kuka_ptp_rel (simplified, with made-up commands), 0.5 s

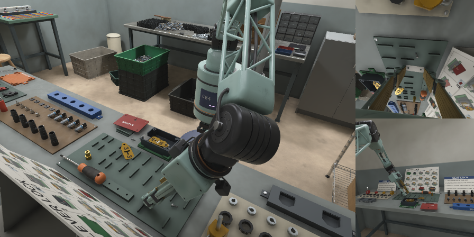R joints -22 58 67 -30 73 -50, 929 194 885, -4 -53 -85, 100 -8 0, 65. Torso joints 69. Base. Camera 1242 420 1386, -72 -41 -56, -52 85 5

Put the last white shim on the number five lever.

PTP_REL {A1 1.75, A2 -3.51, A3 3.39, A4 4.22, A5 -1.06, A6 5.64}
GRIP(60.3)
